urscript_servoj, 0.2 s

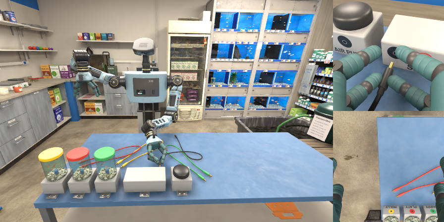R joints 8 110 21 118 -58 104 125, 337 -346 1165, 0 0 -100, 0 100 0, 112, tips 19 -66 131, 19 66 131, -19 66 131, -19 -66 131. L joints 25 -8 -28 78 -49 -58 146, 666 95 921, 89 28 -37, 29 -96 -2, 15, tips 19 15 131, 19 -16 131, -19 -15 130, -19 6 126. Torso joints 703. Base. Camera 1286 94 1411, -93 5 -35, 5 100 1
servoj([0.1438, 1.9144, 0.3633, 2.0657, -1.0103, 1.8227, 2.1789]) # right
rq_move(0) # right
set_thumb([0.019, -0.066, 0.131]) # right
set_index([0.019, 0.066, 0.131]) # right
set_middle([-0.019, 0.066, 0.131]) # right
set_ring([-0.019, -0.066, 0.131]) # right
servoj([0.4357, -0.1415, -0.4937, 1.3632, -0.8491, -1.0210, 2.5481]) # left
rq_move(221) # left
set_thumb([0.019, 0.015, 0.131]) # left
set_index([0.019, -0.016, 0.131]) # left
set_middle([-0.019, -0.015, 0.130]) # left
set_ring([-0.019, 0.006, 0.126]) # left
set_torso([0.703])
set_base([0.000, 0.000, 0.0000])

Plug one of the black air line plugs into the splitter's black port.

servoj([0.4435, -0.1431, -0.4910, 1.3528, -0.8474, -1.0181, 2.5489]) # left
set_thumb([0.019, 0.016, 0.131]) # left
set_index([0.019, -0.017, 0.131]) # left
set_middle([-0.019, 0.007, 0.119]) # left
set_ring([-0.019, -0.008, 0.118]) # left
set_base([0.000, 0.000, -0.0001])
